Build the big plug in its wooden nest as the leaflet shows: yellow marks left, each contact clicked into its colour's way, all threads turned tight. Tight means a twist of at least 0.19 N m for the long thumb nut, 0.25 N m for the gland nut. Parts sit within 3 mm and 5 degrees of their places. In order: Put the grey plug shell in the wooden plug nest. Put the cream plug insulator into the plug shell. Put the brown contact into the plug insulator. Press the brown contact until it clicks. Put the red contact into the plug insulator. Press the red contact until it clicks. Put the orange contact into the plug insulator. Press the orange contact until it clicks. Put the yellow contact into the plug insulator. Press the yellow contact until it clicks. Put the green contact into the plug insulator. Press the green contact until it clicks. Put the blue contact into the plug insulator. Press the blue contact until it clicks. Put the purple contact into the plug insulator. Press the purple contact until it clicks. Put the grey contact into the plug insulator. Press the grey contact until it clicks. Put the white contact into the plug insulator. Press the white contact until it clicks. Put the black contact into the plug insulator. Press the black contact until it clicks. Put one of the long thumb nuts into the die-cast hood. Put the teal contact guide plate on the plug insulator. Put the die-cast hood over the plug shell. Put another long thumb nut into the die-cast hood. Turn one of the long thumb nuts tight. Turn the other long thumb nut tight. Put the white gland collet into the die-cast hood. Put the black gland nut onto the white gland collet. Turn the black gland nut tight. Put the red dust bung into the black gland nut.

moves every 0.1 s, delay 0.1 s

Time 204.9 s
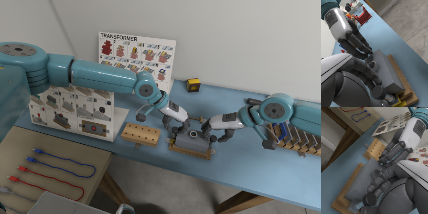C548 R550617316500600500403500526027t515526624i524568625m507568625e616553259 L515617326500600501400500499028t515475624i524432625m507432625e424543317 E515548

R500500500500467500500 L500500499500468500500
R500500500500465500500 L500500501500466500500
R500500500500459500500e471500527 L501500502501461500500
R499500501500453499500 L501500501501455500500
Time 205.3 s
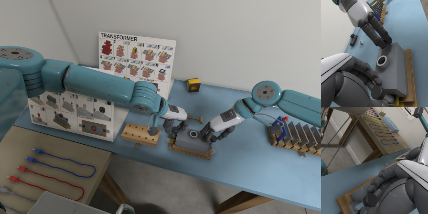C548 R550617316499600500403499475028t515525624i524568625m507568625e607555268 L514617325499600500412499453028t515475624i524432625m507432625e423550316 E515548

R499500501500450499500 L501499501501452499500
R500501500500450499500e458493528 L501499500500452499500
R500500500500450499500 L501500500500452500500
R500499501500455499500 L501500500501456501500e539515499
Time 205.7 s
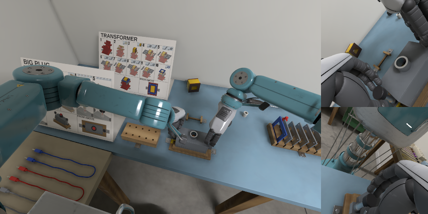C548 R550617316499600500445499417028t515525624i524568625m507568625e590553280 L515617326501600500463500407028t515475624i524432625m507432625e435560315 E515548

R500500500500473499500 L500500499501473501500
R501500500501490499500
L500501500
hold
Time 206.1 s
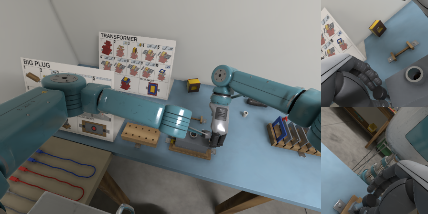C548 R550617316500600500476500403028t515525624i524568625m507568625e584552282 L515617326500600501495501400028t515475624i524432625m507432625e442562315 E515548

Rt500503500i500497500m500496500 Lt500497500i499502500m500504500
R500501500500501500500t500504500i500495500m500495500 Lt500495500i499504500m500505500
Rt500504500m500495500 L500500500500501500500m500505500
R500500500500501500500t500504500i500495500m500495500 Lt500496500i500504500m500506500
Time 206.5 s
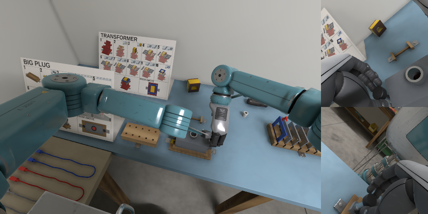C548 R550617316500600500475500403022t515528624i524565625m507565626e584552282 L515617326500600501494501400022t515472624i524434625m507435626e442562315 E515548

R500500500500501500500t500499500i500495500m500499500 L500500500500501500500t500501500i500504500m500501500
R500500500500501500500t500501500i499499500m500499499 Lt500496499i500501500m499502499
R500500500500506500500t500508498i499497499m500495498 L500500500500506500500t501489497i499503499m499505497
R500500500500523500500t501515496i498495498m499493497 L500500500499522500500t502482494i499506497m499508496
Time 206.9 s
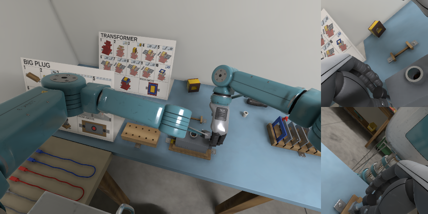C548 R550617316500600500473500404021t515528624i524563626m507564626e585552282 L515617326500600501492501400020t515471624i524436626m506437626e441562315 E515548

R500500500500540500500t501513496e532502486 L500500500499538500500t502482494i499508497m500509496e466484502
R501500500500548501500t502513496i499494498m499493497 L500500500500546500500t501483495
R501500500500550501500t502512497 L500500500500548500500
R500500500500550500500t502513497i499493498m500492498e541500471 L500500500500548499500e473477499
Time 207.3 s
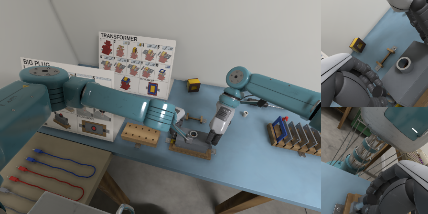C548 R550617316500600500425500434018t515530624i524562625m506563625e601554273 L515617326499600501441500420017t516469624i524436625m506437625e427555315 E515548

R500500500500548500500t502515496m500491497 L500500500499547499500
R501500500500542501500t502517495i499492498 L500500499499541500500
R501500500500536501500t502518494m500491496e524494478 L500500500500534500500e504472504
R501500500500533500500i499491497 L500500500500531500500
